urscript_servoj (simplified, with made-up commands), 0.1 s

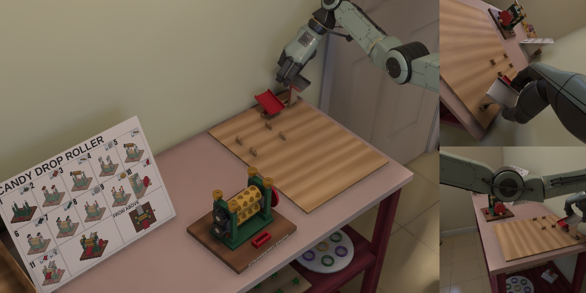R joints 21 64 34 42 -96 -116, 811 -131 132, 34 2 -94, -6 100 0, 51, tips 20 21 149, 30 91 149, 8 91 149, -14 49 73. Torso joints 631. Base. Camera -197 1321 1358, 51 -56 -66, -74 -67 0
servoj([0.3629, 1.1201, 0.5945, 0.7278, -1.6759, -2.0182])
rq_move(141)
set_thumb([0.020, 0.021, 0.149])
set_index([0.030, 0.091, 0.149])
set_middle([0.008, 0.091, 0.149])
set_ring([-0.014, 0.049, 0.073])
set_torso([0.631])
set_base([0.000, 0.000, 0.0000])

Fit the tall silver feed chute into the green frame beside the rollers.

servoj([0.3626, 1.1258, 0.6387, 0.7321, -1.7140, -1.9835])
rq_move(174)
set_thumb([0.022, 0.054, 0.141])
set_index([0.029, 0.074, 0.147])
set_middle([0.007, 0.073, 0.145])
set_ring([-0.014, 0.050, 0.071])
set_base([0.000, 0.000, -0.0001])
